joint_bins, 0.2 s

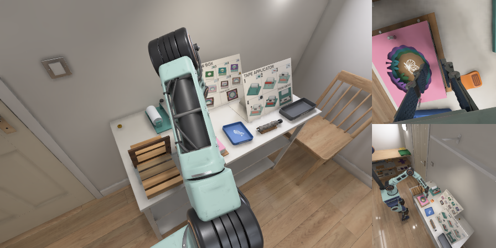R joints 8 52 -26 97 -147 -39 -144, 488 -237 64, 0 0 -100, 100 2 0, 34. Torso joints 429. Base. Head -29 46. Camera -9 96 767, 61 -33 -72, -48 -88 0

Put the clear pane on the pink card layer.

123 118 123 133 124 123 131 63 128 128 128 128 128 128
